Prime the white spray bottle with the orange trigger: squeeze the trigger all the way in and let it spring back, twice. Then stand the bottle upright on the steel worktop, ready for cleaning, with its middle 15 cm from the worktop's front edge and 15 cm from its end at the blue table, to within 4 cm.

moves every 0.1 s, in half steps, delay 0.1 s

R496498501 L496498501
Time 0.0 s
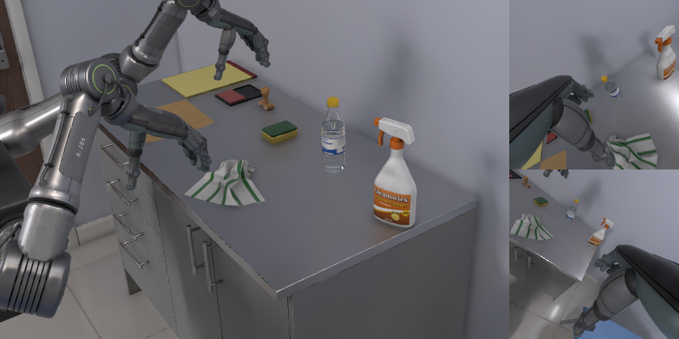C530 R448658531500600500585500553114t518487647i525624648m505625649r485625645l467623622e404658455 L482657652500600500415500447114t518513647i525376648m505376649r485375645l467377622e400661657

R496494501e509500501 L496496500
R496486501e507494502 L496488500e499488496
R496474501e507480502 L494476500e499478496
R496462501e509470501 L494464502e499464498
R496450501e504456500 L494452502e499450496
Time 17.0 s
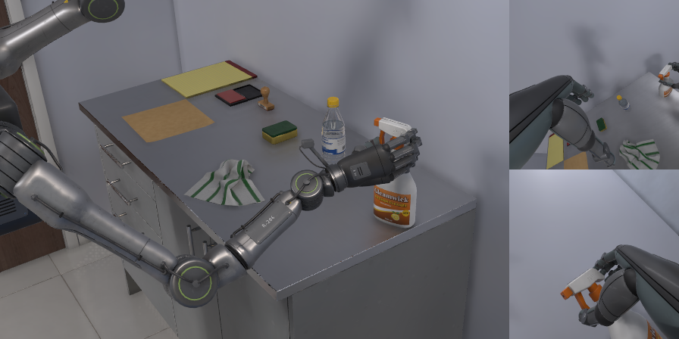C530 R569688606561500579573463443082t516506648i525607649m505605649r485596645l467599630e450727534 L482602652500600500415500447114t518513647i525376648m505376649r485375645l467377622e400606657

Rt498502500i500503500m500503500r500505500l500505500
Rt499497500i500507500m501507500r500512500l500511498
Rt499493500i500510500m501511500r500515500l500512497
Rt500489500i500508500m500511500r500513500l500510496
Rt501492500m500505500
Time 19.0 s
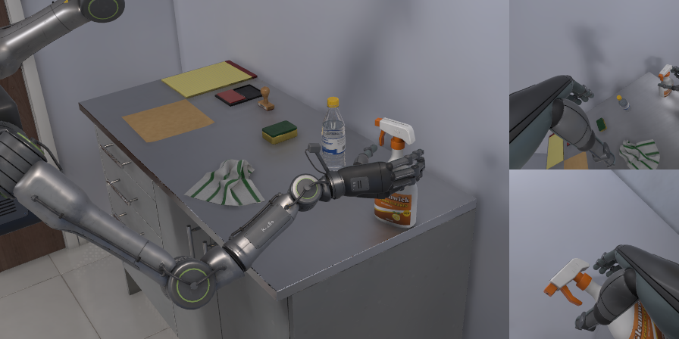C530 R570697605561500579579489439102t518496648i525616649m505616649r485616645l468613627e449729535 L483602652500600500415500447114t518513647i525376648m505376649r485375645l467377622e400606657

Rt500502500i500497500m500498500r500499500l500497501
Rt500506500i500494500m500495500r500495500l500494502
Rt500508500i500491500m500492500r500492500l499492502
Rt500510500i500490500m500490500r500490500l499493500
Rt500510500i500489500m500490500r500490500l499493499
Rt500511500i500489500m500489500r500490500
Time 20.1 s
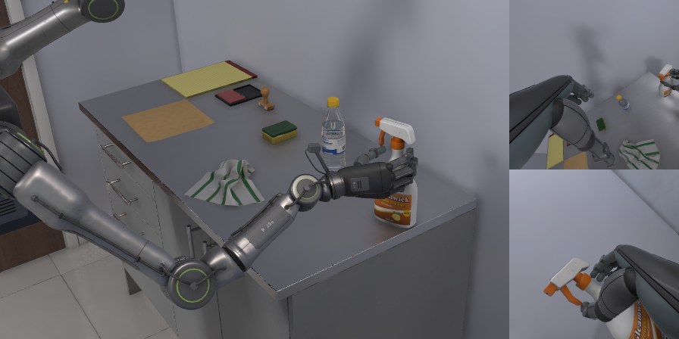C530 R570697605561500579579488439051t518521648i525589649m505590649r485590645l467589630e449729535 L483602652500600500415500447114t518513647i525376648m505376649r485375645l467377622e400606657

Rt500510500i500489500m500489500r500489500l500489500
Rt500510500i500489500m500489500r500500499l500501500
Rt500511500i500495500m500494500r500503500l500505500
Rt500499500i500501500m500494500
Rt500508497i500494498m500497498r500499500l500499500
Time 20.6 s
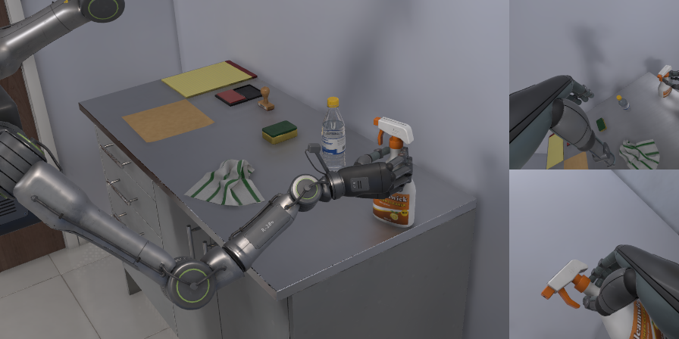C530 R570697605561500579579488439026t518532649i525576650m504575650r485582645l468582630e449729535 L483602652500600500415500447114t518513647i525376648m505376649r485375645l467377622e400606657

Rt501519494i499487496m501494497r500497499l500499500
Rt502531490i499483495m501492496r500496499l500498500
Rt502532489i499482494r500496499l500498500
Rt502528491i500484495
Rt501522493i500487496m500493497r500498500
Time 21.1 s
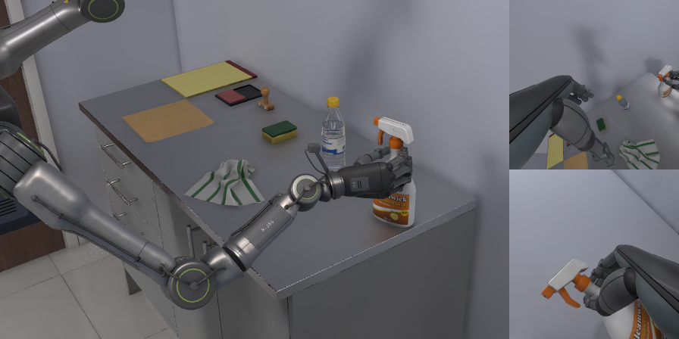C530 R570697605561500579579488439024t519533648i525575649m505574649r485580644l468580630e449729535 L483602652500600500415500447114t518513647i525376648m505376649r485375645l467377622e400606657

Rl500499500
hold
Rl500499500
hold
R496492501
R494484500
R485472499
R468460495t501524493i499486496r500498499l500498500
R441456492500498500500t503527491i499485495m500492497r501497499
R413462485500496500500t505530490i500485495m500491497
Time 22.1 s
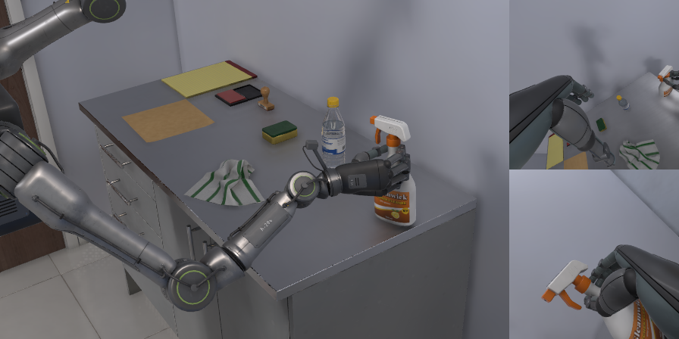C530 R568694604561500579579489439024t516533648i524574649m505574649r485580644l468579630e449729534 L483602652499600500415500447114t518513647i525376648m505376649r485375645l467377622e400606657

R392474480500494500500t505532489i500484495
R383484478501492497500l500498499
R381490478501492497500m501491496
R381492478501492497500
R381492478501492497500
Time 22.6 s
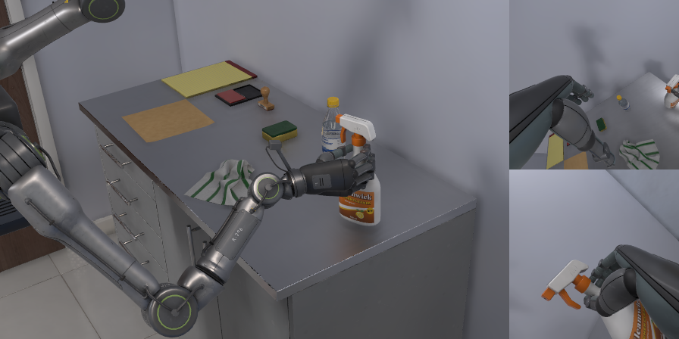C530 R546691600558500581581489442023t517533648i525574649m504574649r486579644l468578630e439736523 L483602652500600500415500447114t518513647i525376648m505376649r485375645l467377622e400606657

R379494479499492498500i500484494l499500500
R382494480499492498500
R383494479501492497500
R395498482502492499500
R409504485
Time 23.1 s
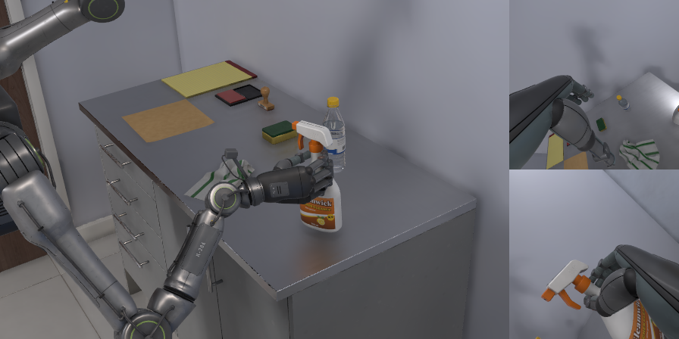C530 R521691595555500584583489446023t517533648i525574649m505574649r486579644l467579630e426742512 L483602652500600500415500447114t518513647i525376648m505376649r485375645l467377622e400606657

R432512489500494500500
R450518493
R469518497t505532489r499498499
R482516498
R489510500501500497500
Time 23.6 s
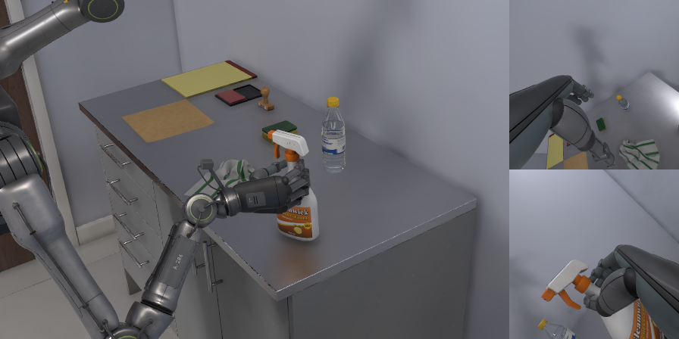C530 R509695593552501585585489448023t517533648i525574649m505574649r485579644l467579630e416747506 L483602652500600500415500447114t518513647i525376648m505376649r485375645l467377622e400606657

R494508500
hold
hold
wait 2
R496494501
hold
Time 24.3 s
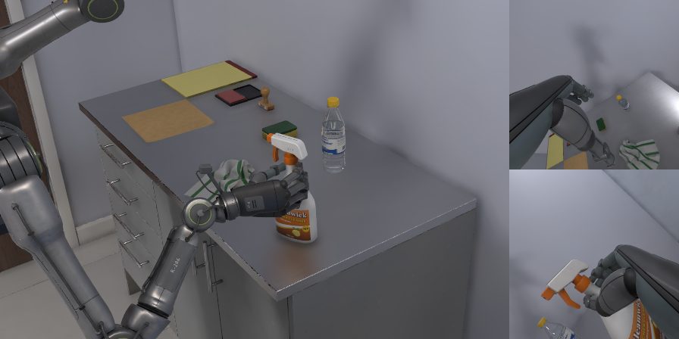C530 R509697593553500585585488448023t518533648i525574649m505574649r485579644l467578630e413748507 L483602652500600500415500447114t518513647i525376648m505376649r485375645l467377622e400606657

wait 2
R496496500t503520495i499490497m500495498r500499500
Rt500503500i500498500m500499500r500499500
Rt500499500i500501500m500501500r500501500l500501500
R496498501
Rt500500499i500501500m500501500r500502500l500502500
Ri500501500m500501500r500502500l500502500
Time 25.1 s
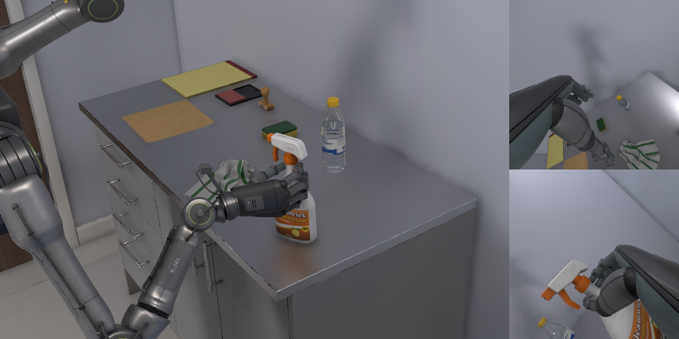C530 R509697593552500585585488448027t518531649i525576649m505575649r485580644l467579629e413748507 L483602652500600500415500447114t518513647i525376648m505376649r485375645l467377622e400606657

Rt500496500i501504500m500504500r500504500l500505500
Rt500494500i501509499m500509499r500508500l500507500
Rt500492500i501513499m500511499r500511501l500510500
Rt500491500i500515499m500511500r500512501l500510500
Rt500492500i499510500m500509500r500510500l500508500
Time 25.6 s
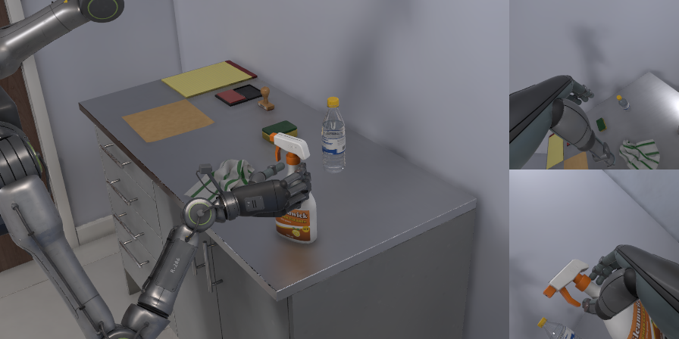C530 R509697593552500585585488448042t518525648i526586649m505585649r485589644l467588630e413749507 L483602652500600500415500447114t518513647i525376648m505376649r485375645l467377622e400606657

Rt500495500i499503500r500505500l500505500
Rr500501500
Rr500499500
R494498496r500498500
R488498485r500497500
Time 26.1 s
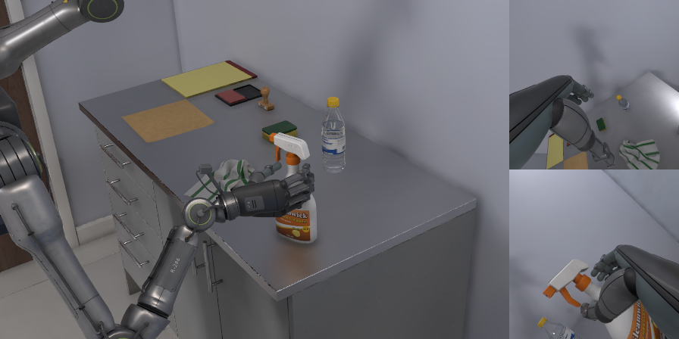C530 R509697593552500585585488448059t517517648i525594649m505594649r485598645l468596630e413749507 L483602652500600500415500447114t518513647i525376648m505376649r485375645l467377622e400606656

R481500473r500497500
R472498459
R464498449
R459496443
R458498439
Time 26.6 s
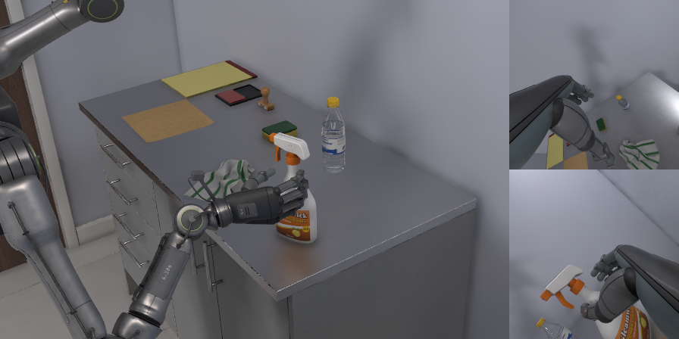C530 R504697585553500585584489448059t517517648i525594649m505594649r485595645l468596630e410746498 L483602652500600500415500447114t518513647i525376648m505376649r485375645l467377622e400606656

R461498442
R463498448
R469498456
R474498465
R480496475
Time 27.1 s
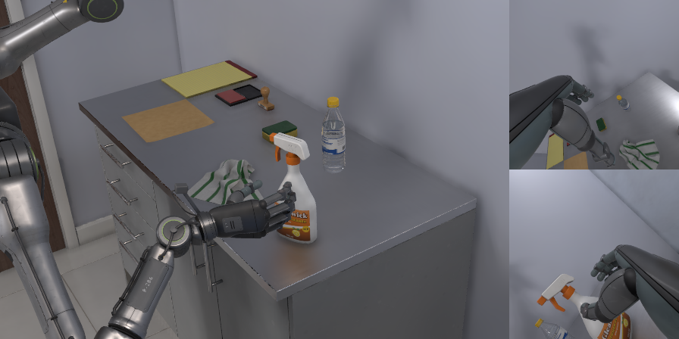C530 R497697574553500585584488448059t517517648i525594649m505594649r485595645l468596630e404737479 L482602652500600500415500447114t518513647i525376648m505376649r485375645l467377622e400606657

R486496484
R490498491
hold
hold
hold
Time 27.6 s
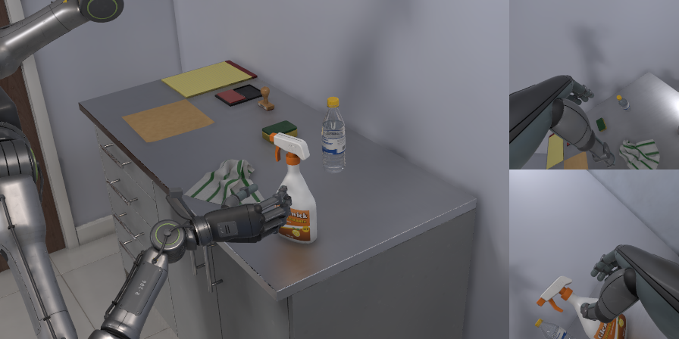C530 R495697571553500585585488448059t517517648i525594649m505594649r485595645l468596630e402734473 L483602652500600500415500447114t518513647i525376648m505376649r485375645l467377622e400606657

hold
hold
hold
hold
hold
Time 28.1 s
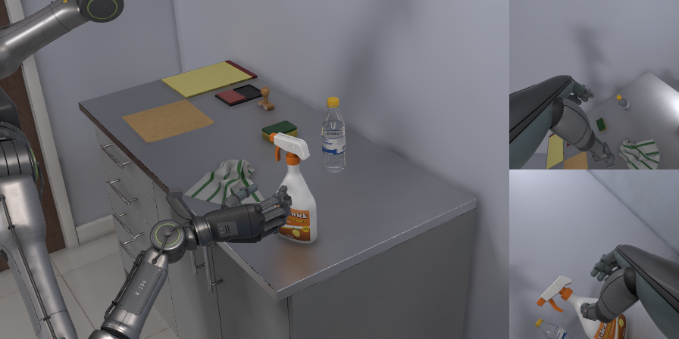C530 R495697571553500585585488448059t517517648i525594649m505594649r485595645l468596630e402734473 L483602652500600500415500447114t518513647i525376648m505376649r485375645l467377622e400606657

hold
hold
hold
hold
hold
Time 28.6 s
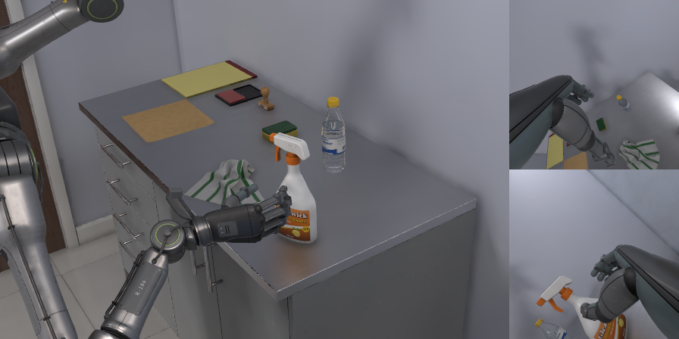C530 R495697571553500585585488448059t517517648i525594649m505594649r485595645l468596630e402734473 L483602652500600500415500447114t518513647i525376648m505376649r485375645l467377622e400606657

done
